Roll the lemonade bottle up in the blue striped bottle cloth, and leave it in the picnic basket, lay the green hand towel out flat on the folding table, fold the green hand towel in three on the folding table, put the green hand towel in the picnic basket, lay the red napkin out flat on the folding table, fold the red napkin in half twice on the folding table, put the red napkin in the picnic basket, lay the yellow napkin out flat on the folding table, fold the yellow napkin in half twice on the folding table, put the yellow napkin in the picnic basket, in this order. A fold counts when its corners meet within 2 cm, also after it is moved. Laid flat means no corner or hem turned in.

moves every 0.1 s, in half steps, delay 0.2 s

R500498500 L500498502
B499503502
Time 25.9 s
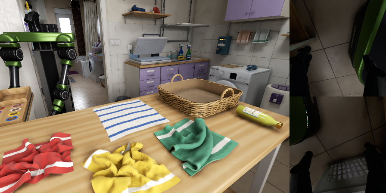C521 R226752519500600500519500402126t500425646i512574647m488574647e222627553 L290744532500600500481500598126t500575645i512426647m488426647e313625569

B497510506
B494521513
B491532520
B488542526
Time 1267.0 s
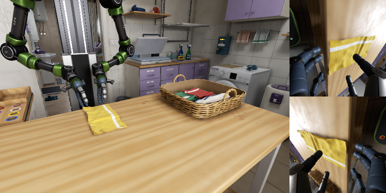C521 R418591448545582464456555571080t500452645i512550646m488548646e306524488 L440591461516582445544444429079t500548645i512450646m488453646e466529574

R499500504511500506500 L496500503511500506500
R500502502511500506500 L500502502511500506500
R502502498511500506500 L502502498511500506500
R503502495509500507500 L503504495509500507500
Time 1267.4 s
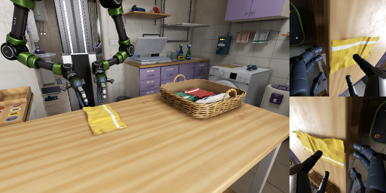C521 R418591449542585469454549574078t500452645i512548646m488547646e306524489 L439591462513586450546450426078t500548645i512453646m488453646e465529575

R503502495507500505500 L501502496507500505500
L502502498
hold
hold
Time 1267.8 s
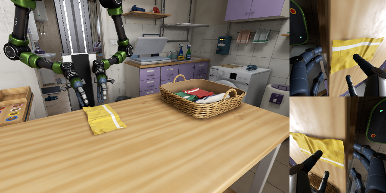C521 R418592448539588473453544576078t500452645i512548646m488547646e307525492 L440592461510588454547455424078t500548645i512453646m488453646e463529575

hold
R504508501502500502500 L506510499504500501500
R510516498507500503500 L512518496507500503500
R512524498509500505500 L513524494509500505500
R512526496509500505500 L513526492509500507500
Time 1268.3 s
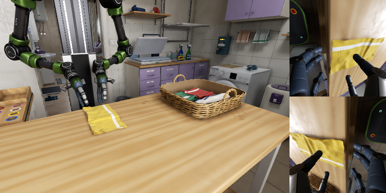C521 R418592448539588474453543577078t500452645i512548646m488547646e308525493 L440592461510589455548456424078t500548645i512453646m488453646e462529575

R507526495509500505500 L509524492507500507500
R505524495507500505500 L507522493507500505500
R503522495507500505500 L503520495507500503500
R501520496 L504520497507500503500
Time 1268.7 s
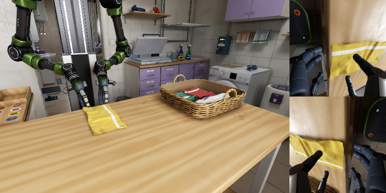C521 R420596447536590478452539578078t500452645i512548646m488547646e311527494 L442596460507591459549461422078t500548645i512453646m488453646e459530575

R502518498505500503500 L502518498
R500516500 L502516500
R500514500 L500514500
R500512500 L500512502
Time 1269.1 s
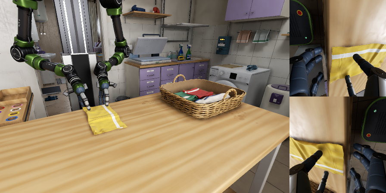C521 R420599447534592481451535580078t500452645i512548646m488547646e314528495 L442599460505593462550465420078t500548645i512453646m488453646e457531574

R500508500 L500510500
R500506502
R500504502 L498506500
R500504502
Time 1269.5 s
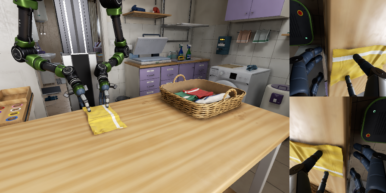C521 R421601447534592481450534580078t500452645i512548646m488547646e315528495 L443601460505593463550466420078t500548645i512453646m488453646e456531573

hold
hold
hold
hold
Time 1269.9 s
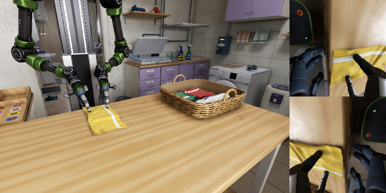C521 R421602447534592481451534580079t500452645i512548646m488547646e315528495 L442602460505593463550465420078t500548645i512453646m488453646e456531573

R500502500
hold
R500504500
Rt500501501 Lt500500501
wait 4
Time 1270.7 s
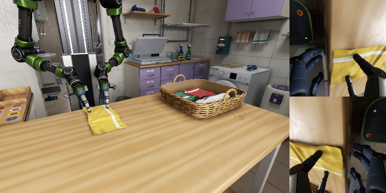C521 R421602447534592481451535580079t500451646i512548646m488547646e315528495 L442602460505593463550465420079t500549646i512453646m488453646e456531573

R498506502498500498500 L500504502498500498500
R497508505493500497500 L499506504493500495500
R495510507491500493500 L497508507489500494500t500499499
R495510507489500494500t500502500 L495508509488500492500
R495510507488500492500 L495508509487500492500
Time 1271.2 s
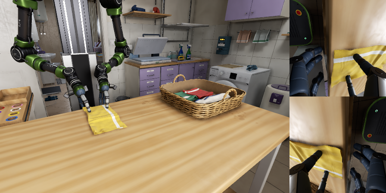C521 R420602447535591479451537579080t500451646i512548646m488547646e314528494 L442602460506592461549463421079t500549646i512453646m488453646e457531573

R497510507488500492500 L495508509487500492500
R497510507488500492500t500504499 L495508507487500494500
R497510507487500492500 L495506507488500492500
R497510505487500494500t500505500 L497506505488500492500
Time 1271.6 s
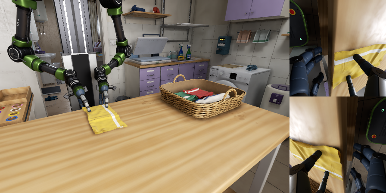C521 R420603448539588473453545576081t500450646i512548646m488547646e312527492 L442603461510588454547455424079t500549645i512453646m488453646e460530573

R497508505487500492500 L497506505487500492500t500498501
R497508505488500492500 L497508505487500492500
R497508505488500492500t500505500 L497506505487500492500
R497508505488500492500 L497508505488502492500
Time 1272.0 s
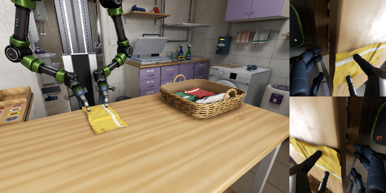C521 R420604448543584466455552572079t500451645i512548646m488547646e312527488 L441604462514584448545448428079t500549645i512453646m488453646e462530572

R499508504488500492500 L497506505488502492500
R499510504487500492500t500505501 L499508504487500492500
R499510504487500494500 L497508505487500492500t500497500
R499510504487500494500 L498508502487500492500
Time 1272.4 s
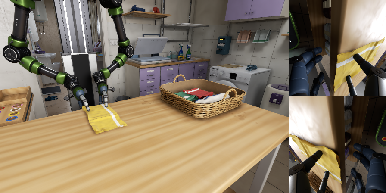C521 R419605449547579461458559569078t500452645i512548646m488547646e311527485 L441605462518580442542441431079t500549646i512453646m488453646e464530571

R499508504489500494500 L498506502489500494500
R497508505488500492500 L498506502489500494500
R497508505488500492500 L497506505489500494500t500497500
R497510505488500492500 L497506505487500492500
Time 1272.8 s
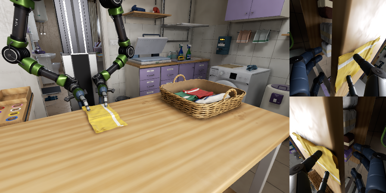C521 R419606449550574455461566564079t500451646i512548646m488547646e313528481 L441606462521575437540434436079t500549646i512453646m488453646e466531568

R499510504487500492500 L497506505487500492500
R499508504487500494500 L498506502487500492500t500497500
R499508504489498494500t500506500 L499506504488500492500
R499506504493498495500
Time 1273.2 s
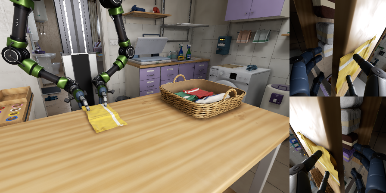C521 R419607449553568450464572559079t500451646i512548646m488547646e315529478 L440607463524569431537428441078t500548646i512453646m488453646e466531566

L498504502495500497500
R498504502
R498502502500500500500
Rt500506500
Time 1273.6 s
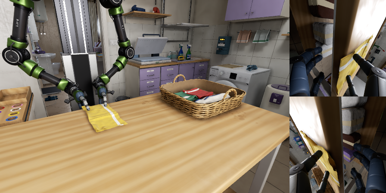C521 R419607450556564447466576556079t500451646i512548646m488547646e317530477 L440607463526565428535425444078t500548646i512453646m488453646e466532563

hold
R500502500
L500500500500500500500
R498504502496500499500 L498502502496500499500
R497506505493500495500 L497504505493500495500
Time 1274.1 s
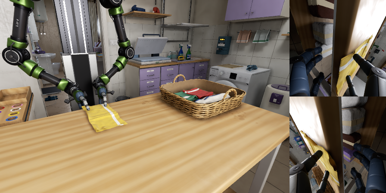C521 R419607450556564447466576555078t500452645i512548646m488547646e317530476 L440607463526565428534424445078t500548646i512453646m488453646e466532563

R495508509489500494500 L495506509489500494500
R493508509489500494500 L493506509488500492500
R494508511489500494500 L494506511488500492500
R492508513489500494500 L492504512489500494500
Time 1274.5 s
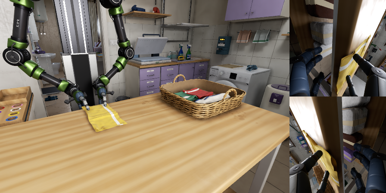C521 R418608451557560444468579552078t500452645i512548646m488547646e318530475 L440608464528561426533421448078t500548646i512453646m488453646e466533561

R492506513491500493500 L492504513491500495500
R492506513493500495500 L492504513491500495500
R492504513495500497500 L492504513
R492504513496500499500 L492502513495500497500
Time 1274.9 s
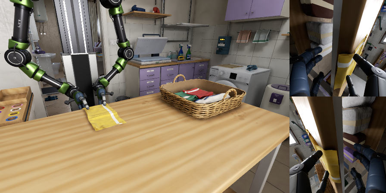C521 R417608452560554441471583547078t500452645i512548646m488547646e322531472 L439608466530555422530417453078t500548646i512453646m488453646e466533558

R492504513 L492502512
R492504512 L492500512
R492502512 L492500512
R492502512500500500500 L492500512
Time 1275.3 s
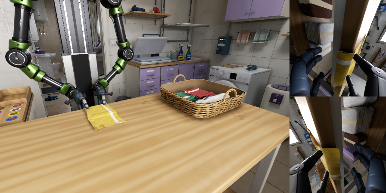C521 R416608454560552440472585545078t500452645i512548646m488547646e324532470 L438608467531552421528415455078t500548646i512453646m488453646e466534556

R493502509 L495500509
hold
hold
hold
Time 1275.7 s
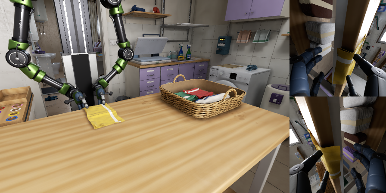C521 R415608456560552439472585545078t500452645i512548646m488547646e326532468 L437608469531552421528415455078t500548646i512453646m488453646e466534554

Lt500497499
Rt500505500
hold
Lt500498500
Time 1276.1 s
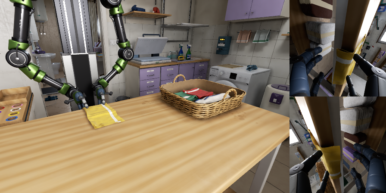C521 R415608456560552439472585545078t500452645i512548646m488547646e326532468 L437608469531552421528415455078t500548645i512453646m488453646e466534554

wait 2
Lt500498501
Lt500499501
R500496500 L500494500
R502490498 L502490498
R503488495 L503486493
R505488491 L505488491t500501500
R508490487t500500501 L508490487
R511492482t500497500 L512494484
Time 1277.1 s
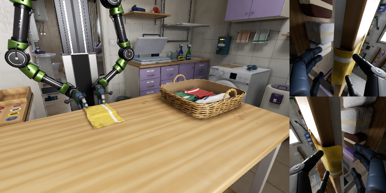C521 R415608455560552439472585545075t500455645i512548646m488547646e325531468 L437607469531553421528415455077t500547646i512453646m488453646e467534555

R515496479t500496500 L515496479
R516496477 L516498477
R516496475t500498500 L516498475
R516496475 L516496475
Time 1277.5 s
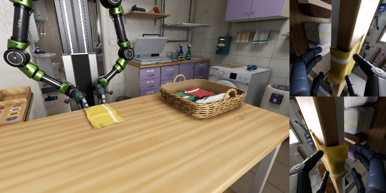C521 R417606453560552440472585545076t500454646i512548646m488547646e322531471 L438606466531553421528415455078t500548646i512453646m488453646e466533557

R516496475 L516496475
R514496477 L514496477
R510498484 L512496484
R505498491
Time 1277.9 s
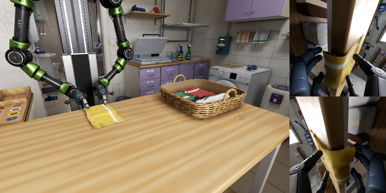C521 R419606449560552440472585545078t500452646i512548646m488547646e321531476 L441606462531553421528415455078t500548646i512453646m488453646e464533559

hold
L500500500
hold
hold
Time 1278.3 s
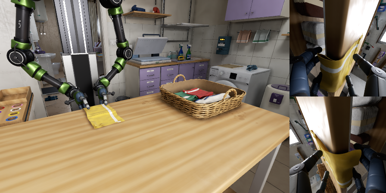C521 R421605447560552440472585545078t500452646i512548646m488547646e321531478 L442605460531553421528415455078t500548646i512453646m488453646e463533560

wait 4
R500498500
hold
hold
hold
R500494502t500508500i500491500m500491500 L500494500t500492500i500509500m500509500
R498490502t500511500i500488500m500488500 L500488500t500488500i500512500m500512500
R498488502t500511500i500488500m500488500 L498486502t500488500i500512500m500512500
R498488502t500501500i500499500m500499500 L499486504t500499500i500501500m500501500
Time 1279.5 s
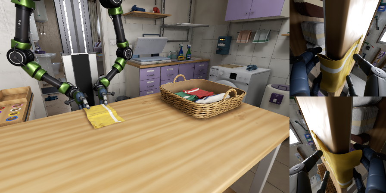C521 R421605446560552440472585545075t500453646i512546646m488546646e321531478 L442605460531553421528415455075t500547646i512454646m488454647e463533560

R499490504t500505499i500496500m500496500 L497490507t500495499i500504500m500504500
R497492507t500504500 L495492507t500489498i500509499m500509499
R492496513t500505500i500495500m500495500 L492496512t500483496i500514498m500514498
R489498520t500501500i500499500m500499500 L489498518t500485497i500513498m500515498
